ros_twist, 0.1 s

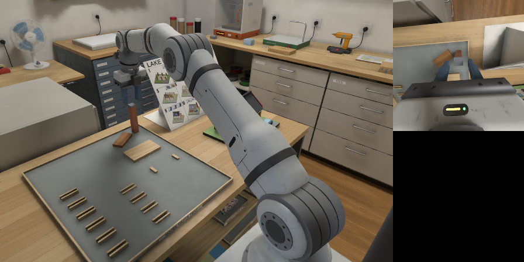R 808 -97 156, 14 1 -99, 8 -100 0, 45. Base. Camera -56 345 585, 63 -57 -52, -67 -74 1

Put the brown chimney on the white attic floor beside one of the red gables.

twist: {linear: {x: -0.005, y: 0.006, z: -0.064}, angular: {x: 0.00, y: 0.00, z: 0.00}}
gripper: {position: 0.045}
cmd_vel: {linear: {x: 0.000, y: 0.000}, angular: {z: 0.00}}
